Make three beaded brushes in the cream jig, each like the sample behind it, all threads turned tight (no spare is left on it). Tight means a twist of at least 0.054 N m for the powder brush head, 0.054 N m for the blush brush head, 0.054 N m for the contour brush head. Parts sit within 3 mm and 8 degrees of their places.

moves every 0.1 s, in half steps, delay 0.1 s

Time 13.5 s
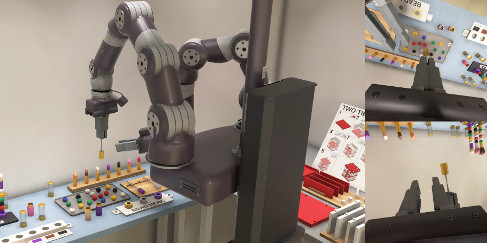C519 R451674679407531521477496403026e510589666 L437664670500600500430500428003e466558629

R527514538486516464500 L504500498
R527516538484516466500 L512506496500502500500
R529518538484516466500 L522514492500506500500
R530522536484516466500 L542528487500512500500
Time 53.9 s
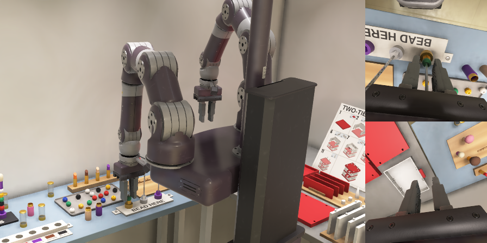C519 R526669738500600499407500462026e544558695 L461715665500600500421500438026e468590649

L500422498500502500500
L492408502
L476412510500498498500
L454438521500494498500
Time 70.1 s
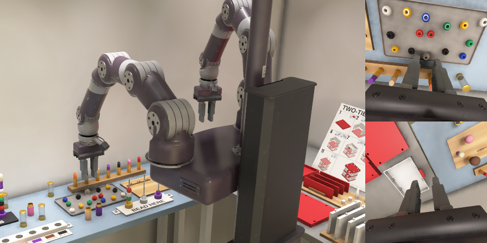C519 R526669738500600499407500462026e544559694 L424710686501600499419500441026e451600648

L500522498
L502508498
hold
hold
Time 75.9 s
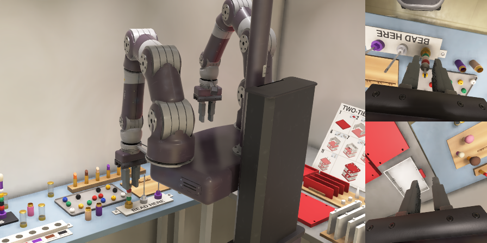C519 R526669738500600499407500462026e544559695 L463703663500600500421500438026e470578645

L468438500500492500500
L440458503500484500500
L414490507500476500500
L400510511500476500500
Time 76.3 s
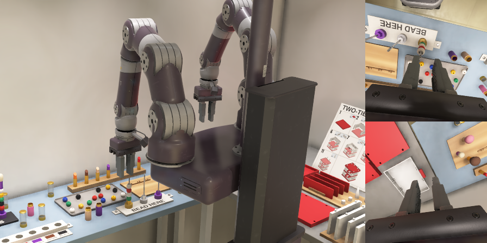C519 R526668737500600499407500462026e544559695 L456693664500600501425500433026e468571639

L398520511500478502500
L410538509500480502500
L424558505500484502500
L448576503500490502500
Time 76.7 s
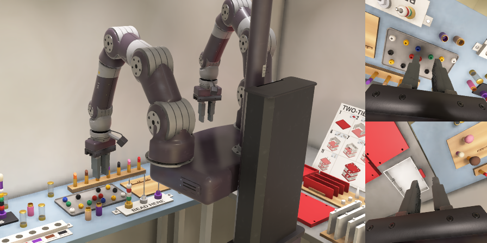C519 R526669738500600499407500462026e544559694 L435698666500600500438500422026e455579639

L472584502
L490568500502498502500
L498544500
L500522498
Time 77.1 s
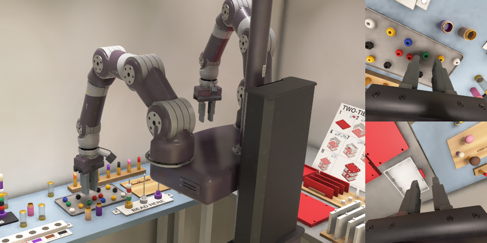C519 R526669738500600499407500462026e544559694 L428714667500600500441500419026e448594642

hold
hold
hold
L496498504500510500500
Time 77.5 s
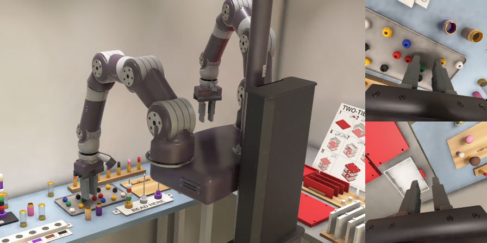C519 R526669737500600499407500462026e544559694 L428716667500600501442500419026e448596642

L490498510500518500500
L482498516500526500500
L480500520500530500500
L480500518500528500500
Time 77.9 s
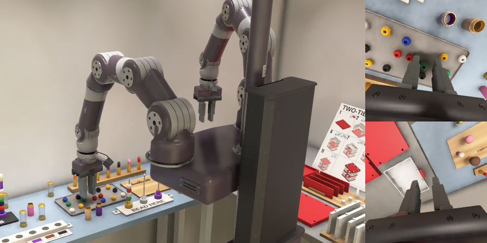C519 R526669738500600499407500462026e544559694 L426716669500600500432500426026e447597643

L486500512500524500500
L492498506
hold
hold
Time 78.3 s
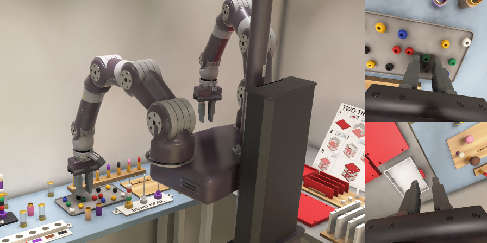C519 R526669738500600499407500462026e544559694 L422717672500600500421500438026e446600644

L500504498500506500500
L500512498500510500500
L500520498500510500500
L500526498
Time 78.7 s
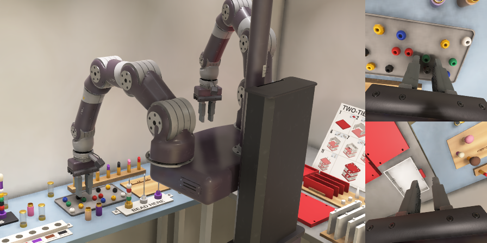C519 R526669737500600499407500462026e544559694 L422718672500600500419500441026e446601644

L502524498500504500500
L502518498
L500508500
hold
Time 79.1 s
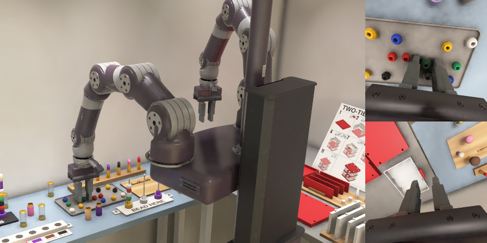C519 R526669738500600499407500462026e544559694 L422723672500600500417500444026e446606644

hold
L502498498502500502486
hold
L500500496500500500500
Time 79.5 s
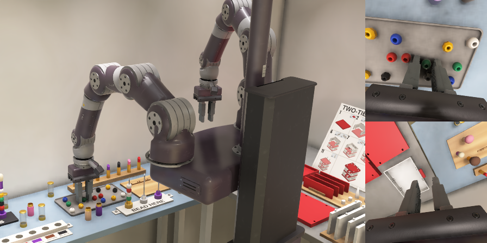C519 R526669738500600499407500462026e544559694 L422724672500600500417500444016e446606644

L500500498500500500494
L500496498
L502482498500498500500
L500462498
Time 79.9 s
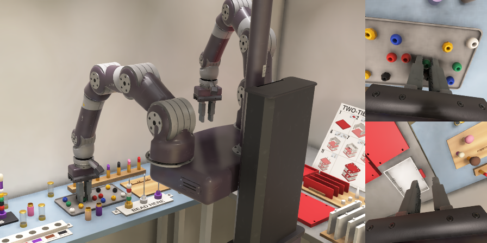C519 R526669738500600499407500462026e544559694 L422723672500600500417500444016e446606644

L500430498
L504406496500498498500
L512392496500496498500
L524394494498494500500
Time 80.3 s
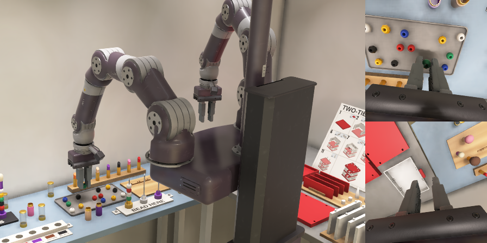C519 R526669738500600499407500462026e544559694 L423708672500600501418500443016e448594642

L550410489498494500500
L578432483498494498500
L598462477498494498500
L608484477
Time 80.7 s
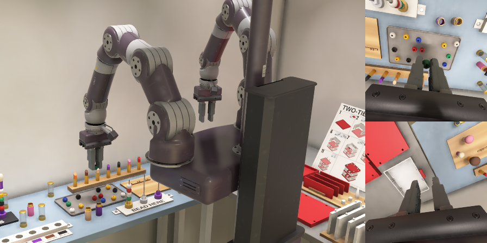C519 R526669737500600499407500462026e544559694 L435691670499600500421499439016e456576638

L610498477500498498500
L604502477
L580500481
L552500487
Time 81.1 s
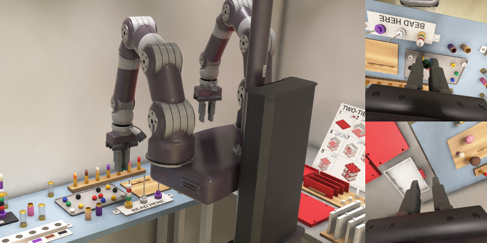C519 R526669738500600499407500462026e544559695 L457690666499600500421499438016e469569638

L526500492
hold
hold
hold
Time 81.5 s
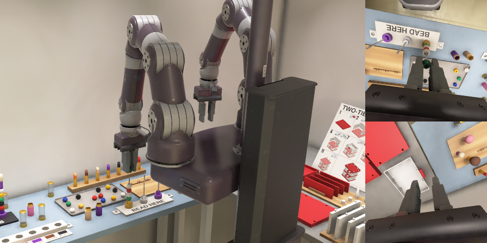C519 R526669738500600499407500462026e544559695 L461690665500600500421500438016e473568638

L500508498
L500518498
L500522498
L500524498
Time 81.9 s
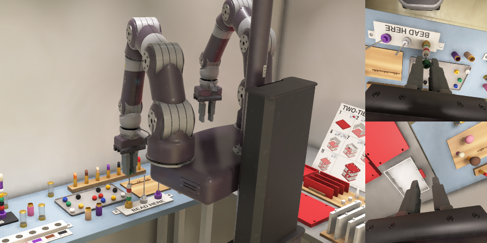C519 R526669738500600499407500462026e544559694 L461693665500600500421500438016e472570640

L500526498
L500526498
L500524498
L500520498
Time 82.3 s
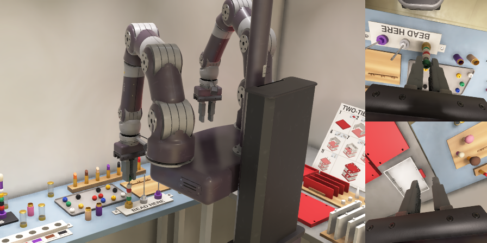C519 R526669738500600499407500462026e544559694 L461699665500600500421500438016e471575642

hold
L500502498
hold
hold
L500498498500500500510
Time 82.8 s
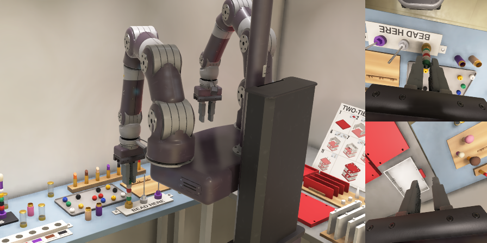C519 R526669738500600499407500462026e544559694 L461701665500600500421500438016e470577644

hold
L500496498
L500484496500502500500
L496470500
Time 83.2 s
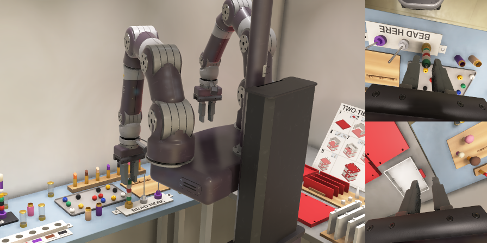C519 R526669738500600499407500462026e544559694 L461700665500600500421500439026e471576643

L478464518
L458466537500498500500
L439480555500496500500
L427498565500496500500
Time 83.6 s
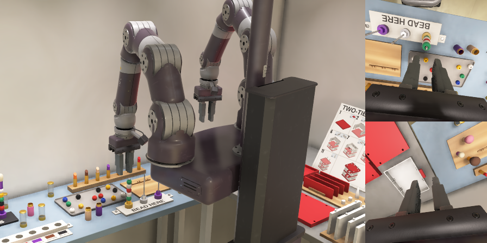C519 R526668737500600499407500462026e544559695 L455693670500600500421500438026e469573642

L423510567500496500500
L425516565
L433534559
L441556551502502502500
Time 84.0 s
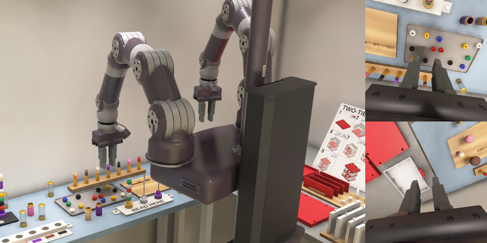C519 R526669738500600499407500462026e544559694 L439696685501600499423500436026e461582646

L460576535502504502500
L478584520502504502500
L492570506
L498544500
